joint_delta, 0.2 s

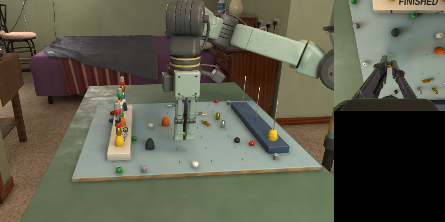R joints 33 103 -79 102 -75 98 -110, 687 162 59, 0 0 -100, 1 -100 0, 10. Torso joints 599. Base. Camera 774 783 355, -7 -93 -37, -100 8 0

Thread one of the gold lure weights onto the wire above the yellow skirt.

R523525545554547518547497 B500500500
